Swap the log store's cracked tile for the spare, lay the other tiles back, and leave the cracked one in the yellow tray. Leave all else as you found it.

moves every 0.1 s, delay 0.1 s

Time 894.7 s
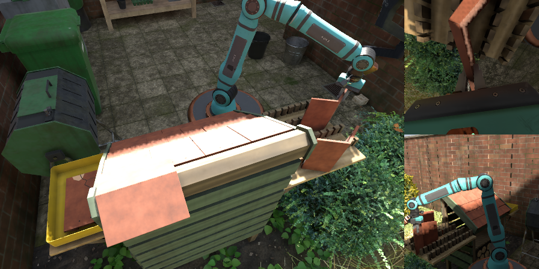C549 R684699487503600503423500564011

R480478478513501489500
R477477475513501487500
R476475473513500487500
R477472474512500489500
R482463481509500492500
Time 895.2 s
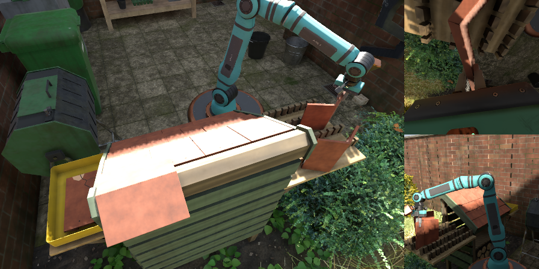C549 R677690477520595524423500564011

R487451488505500497500
R492444494502500499500
R493443494
R483444490499505501500
R470446483498511503500
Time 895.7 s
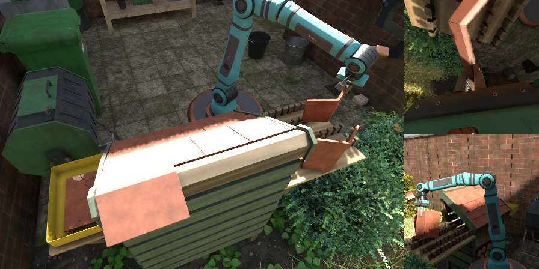C549 R671670470528590534423500564011

R459450478497517504500
R456454475496519504500
R454456474496520504500
R454456473496520504500
R455454472496520504500
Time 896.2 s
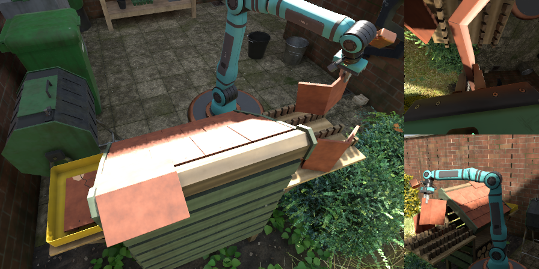C549 R653648460531593522442499582011

R458453470495520503500
R460452469494519502500
R461451468494518501500
R461450467494518502500
R462451466494517502500
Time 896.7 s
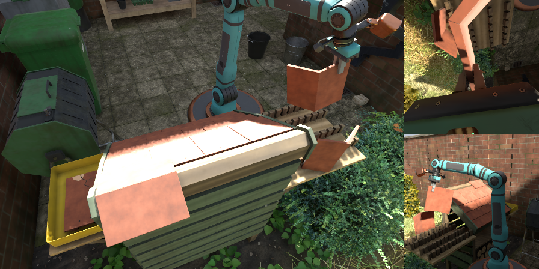C549 R633627445532595505471505596011

R462452465493517502500
R461452465493517501500
R460454464493517501500
R458456463493517502500
R456460461492517502500
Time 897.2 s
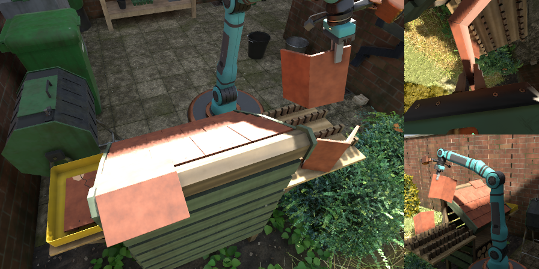C549 R615606427530594487499514599011

R453463461492518503500
R450469461491519504500
R448474460492520505500
R445481460492520506500
R443486460492520507500
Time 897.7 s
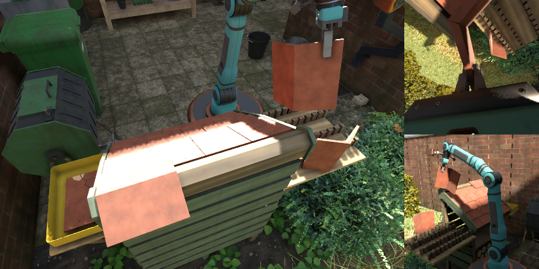C549 R593591408519592466527528592011

R441492461492519508500
R441495461492519508500
R440498462492519509500
R441501462493519509500
R441503463494518510500
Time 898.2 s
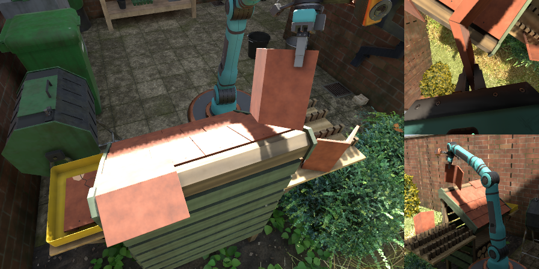C549 R566589388496587452550544575011

R441503464494518510500
R441504463493518510500
R441503463493517510500
R442504463494517510500
R442504463494517510500
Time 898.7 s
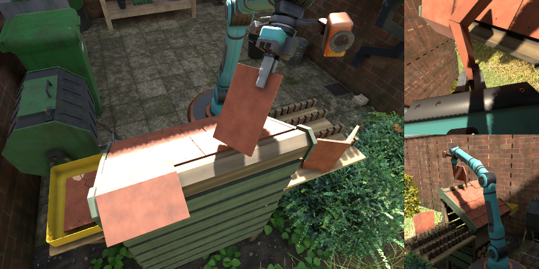C549 R538592369470579447562559552011

R443506464494516509500
R445508466494515509500
R455510474495512508500
R468511481496509506500
R482510491498505504500
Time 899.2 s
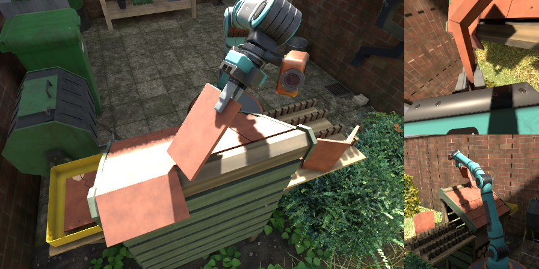C549 R512597351448569450565570529011

R491508497500503504500
R497504500
hold
R500496502500500502500
R500496502500500503500
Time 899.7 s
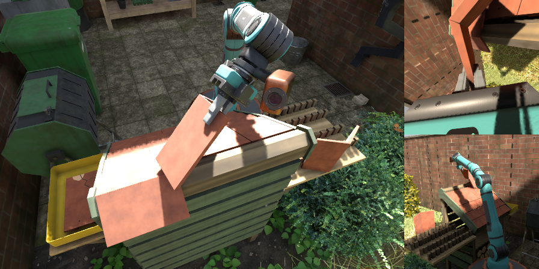C549 R507602348444567452565572524011

R500496502501500504500
R500496502
hold
R506502500502500507505
R519515496505500514500
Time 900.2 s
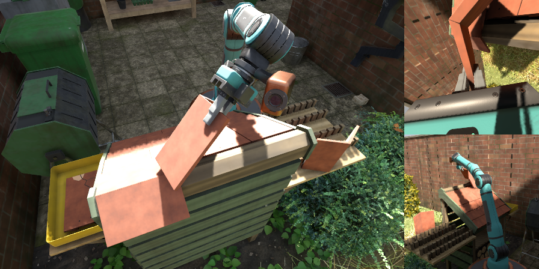C549 R507602348443567452564572524011

R530525492507500519500
R534527490507499520505
R533526491506499519500
R531527493506498519500
R530530494507498519500
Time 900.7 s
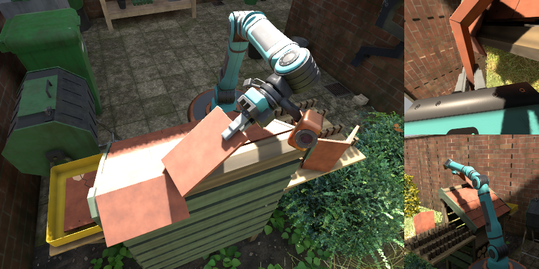C549 R519613344427554458544584532011

R527531494508499518500
R525533495510500513500
R523535496513503507500
R522538499517506501500
R519541499518509498500
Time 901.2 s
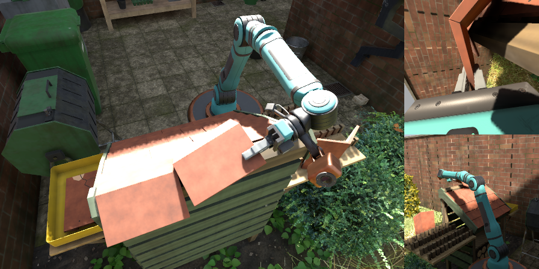C549 R532630341416539463521587544011

R518541499517510497505
R514539501516511495505
R507529502513512492505
R500517501510511489505
R492506500508509487505
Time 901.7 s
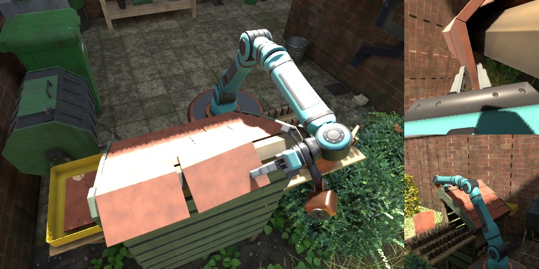C549 R539648340411543485527575560025

R484501498507507488505
R481501497504506492505
R484505499502505496505
R490508501502504499505
R494509503502504500505
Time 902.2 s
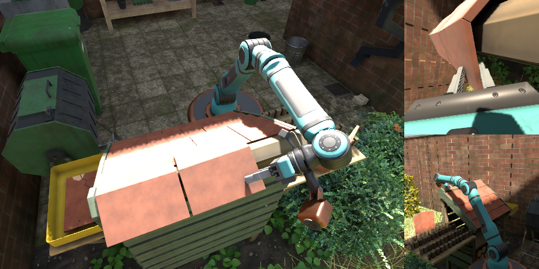C549 R536650338416554496541568561033

R496508503502504500505
R497506503501503501505
R497503502501502501505
hold
hold
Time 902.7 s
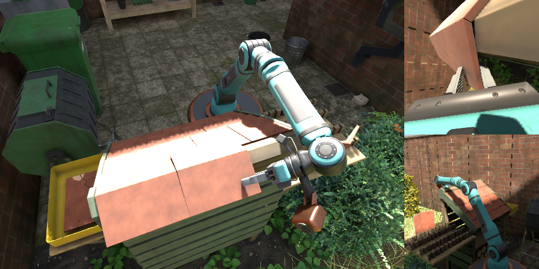C549 R534654338414550498539570560035

R498500502500502496522
R499499502
R504495502
R512491501
R524483501
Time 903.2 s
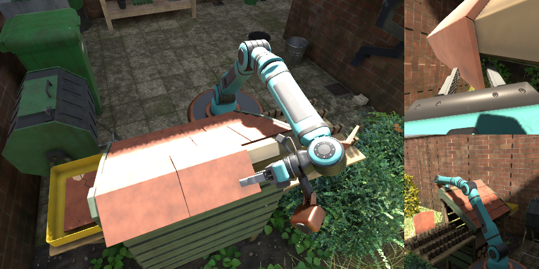C549 R534654338415553499542568559057

R536478501501499499496
R552480503505495497500
R563488505509490494496
R568498507512485492500
R568504510514482490496
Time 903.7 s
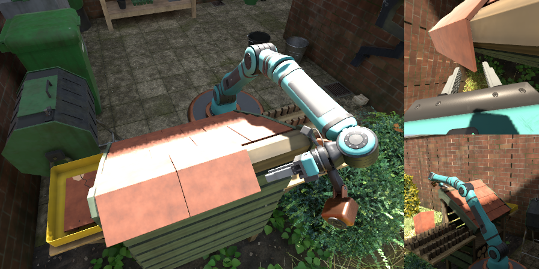C549 R554647339418556497541563566049

R567508514515481489500
R566510517515480489497
R565512521514480489500
R564512526514480488500
R564512531514480488500
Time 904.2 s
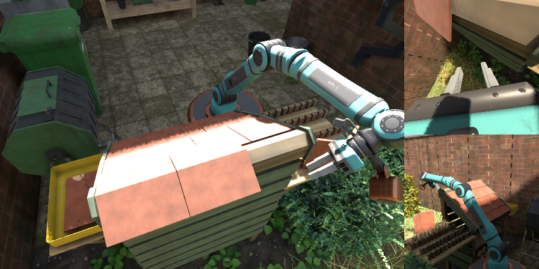C549 R586651345430570488524539589042

R563513534513479488500
R561515538513479488500
R558516542512479487500
R555517545512479487500
R553517547512479487500
